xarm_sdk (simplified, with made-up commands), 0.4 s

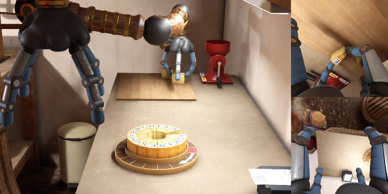R 757 -199 311, 0 0 -100, 0 100 0, 195, tips 0 -110 179, 109 0 179, 0 109 179, -109 0 179. L 263 907 59, 0 0 -100, -83 -56 0, 57, tips 0 38 180, 146 0 158, 0 -38 180, -146 0 158. Base. Camera 1370 -680 573, -60 73 -31, 77 64 1
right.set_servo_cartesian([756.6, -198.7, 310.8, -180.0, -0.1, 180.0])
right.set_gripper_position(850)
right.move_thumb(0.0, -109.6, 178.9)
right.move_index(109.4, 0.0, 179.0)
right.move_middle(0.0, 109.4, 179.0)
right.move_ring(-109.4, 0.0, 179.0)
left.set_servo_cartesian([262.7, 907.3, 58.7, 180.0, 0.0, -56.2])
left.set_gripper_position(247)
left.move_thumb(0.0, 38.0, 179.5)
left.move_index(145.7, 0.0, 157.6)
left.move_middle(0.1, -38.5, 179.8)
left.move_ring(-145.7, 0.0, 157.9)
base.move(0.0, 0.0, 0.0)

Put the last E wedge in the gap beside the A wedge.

right.set_servo_cartesian([756.6, -198.5, 310.8, -180.0, -0.1, 180.0])
left.set_servo_cartesian([262.5, 906.8, 74.1, 180.0, 0.0, -56.2])
left.set_gripper_position(175)
left.move_thumb(0.0, 28.6, 175.8)
left.move_index(132.5, 0.0, 168.0)
left.move_middle(0.0, -25.7, 174.0)
left.move_ring(-133.3, 0.0, 167.4)
